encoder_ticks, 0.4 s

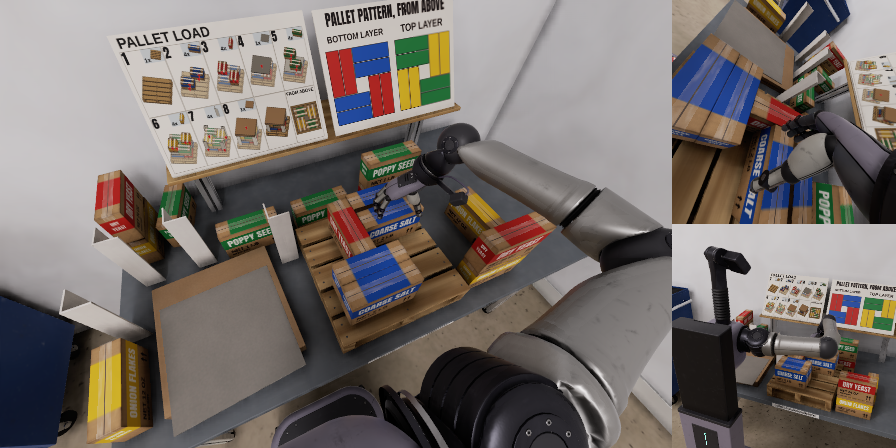R joints 120 86 59 103 -68 -68 -51, 427 -319 249, -5 -14 -99, 47 87 -15, 75, tips 13 -5 105, 18 82 106, 3 83 106, -10 83 102. Torso joints 726. Base. Head -23 53. Camera 118 -32 730, 56 -23 -80, -39 -92 0
3414,3031,2716,3221,1276,1269,1473,75,13,-5,105,18,82,106,3,83,106,-10,83,102,726,0,0,2048,1787,2648

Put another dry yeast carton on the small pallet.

3406,3316,2838,3220,1145,1227,1592,75,13,-5,104,18,83,106,3,83,106,-10,83,102,724,0,0,2048,1787,2648
